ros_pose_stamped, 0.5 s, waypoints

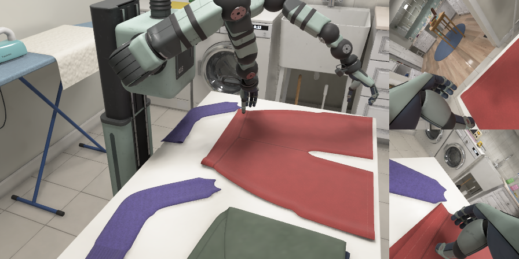R 301 154 56, 0 -6 -100, -1 100 -6, 51, tips 13 10 105, 17 73 106, 4 72 105, -10 73 102. L 678 304 81, 0 1 -100, -100 -6 0, 58, tips 13 -5 104, 18 -75 105, 4 -75 105, -10 -75 102. Base. Camera 560 -980 640, -32 80 -51, 93 37 -1
right_pose: {position: {x: 0.3005, y: 0.1540, z: 0.0564}, orientation: {x: -0.007, y: 1.000, z: -0.030, w: 0.001}}
right_gripper: {position: 0.0505}
right_thumb: {thumb_x: 0.0130, thumb_y: 0.0096, thumb_z: 0.1047}
right_index: {index_x: 0.0172, index_y: 0.0733, index_z: 0.1057}
right_middle: {middle_x: 0.0036, middle_y: 0.0722, middle_z: 0.1053}
right_ring: {ring_x: -0.0102, ring_y: 0.0730, ring_z: 0.1022}
left_pose: {position: {x: 0.6784, y: 0.3038, z: 0.0812}, orientation: {x: -0.727, y: 0.687, z: 0.004, w: 0.000}}
left_gripper: {position: 0.0578}
left_thumb: {thumb_x: 0.0127, thumb_y: -0.0045, thumb_z: 0.1043}
left_index: {index_x: 0.0177, index_y: -0.0753, index_z: 0.1050}
left_middle: {middle_x: 0.0035, middle_y: -0.0746, middle_z: 0.1053}
left_ring: {ring_x: -0.0101, ring_y: -0.0752, ring_z: 0.1020}
base: {forward: 0.0000, left: 0.0000, turn_left: 0.000}

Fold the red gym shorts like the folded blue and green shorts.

right_pose: {position: {x: 0.2937, y: 0.2062, z: 0.0444}, orientation: {x: -0.039, y: 0.998, z: -0.042, w: 0.003}}
right_gripper: {position: 0.0468}
right_thumb: {thumb_x: 0.0128, thumb_y: 0.0141, thumb_z: 0.1047}
right_index: {index_x: 0.0172, index_y: 0.0703, index_z: 0.1056}
right_middle: {middle_x: 0.0037, middle_y: 0.0706, middle_z: 0.1053}
right_ring: {ring_x: -0.0102, ring_y: 0.0709, ring_z: 0.1022}
left_pose: {position: {x: 0.6825, y: 0.3130, z: 0.0499}, orientation: {x: -0.727, y: 0.686, z: 0.003, w: 0.001}}
left_gripper: {position: 0.0550}
left_thumb: {thumb_x: 0.0128, thumb_y: -0.0061, thumb_z: 0.1045}
left_index: {index_x: 0.0176, index_y: -0.0740, index_z: 0.1053}
left_middle: {middle_x: 0.0036, middle_y: -0.0736, middle_z: 0.1053}
left_ring: {ring_x: -0.0101, ring_y: -0.0740, ring_z: 0.1020}
